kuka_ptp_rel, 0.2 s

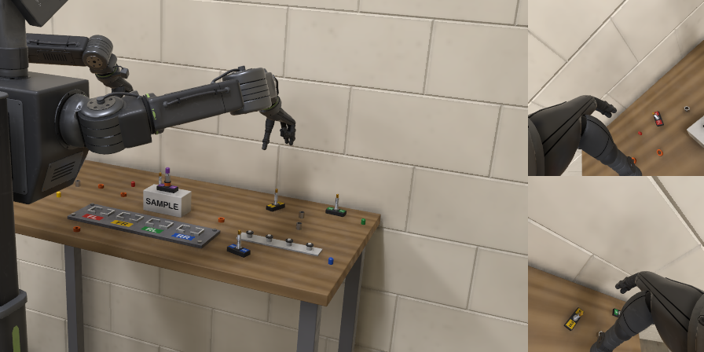R joints 109 48 -118 74 75 -56 56, 664 -367 1063, 0 0 -100, 93 -38 0, 81, tips 13 -11 103, 20 89 104, 5 90 105, -9 34 56, -18 33 50. L joints 104 31 -93 105 67 -81 77, 548 55 1117, 0 0 -100, -100 0 0, 81, tips 13 11 103, 20 -89 104, 5 -90 105, -9 -33 59, -18 -32 52. Torso joints 761. Base. Camera -1048 -973 1567, 89 33 -31, 37 -93 5

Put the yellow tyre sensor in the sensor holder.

R: PTP_REL {A1 -0.61, A2 -0.65, A3 0.17, A4 -1.34, A5 0.34, A6 0.42, A7 -0.58}
R: SET_thumb({thumb_x 0.2, thumb_y 4.7, thumb_z 0.9})
R: SET_index({index_x -0.1, index_y -8.1, index_z 1.0})
R: SET_middle({middle_x 0.4, middle_y -5.0, middle_z 0.0})
L: PTP_REL {A1 0.05, A2 0.45, A3 0.15, A4 0.89, A5 0.20, A6 0.21, A7 -0.51}
L: GRIP(78.9)
L: SET_thumb({thumb_x 0.0, thumb_y -5.7, thumb_z 0.9})
L: SET_index({index_x -0.1, index_y 9.1, index_z 1.0})
L: SET_middle({middle_x -0.1, middle_y 6.0, middle_z 0.0})
L: SET_ring({ring_x 0.0, ring_y -1.2, ring_z -3.8})
L: SET_little({little_x 0.1, little_y -1.2, little_z -2.5})
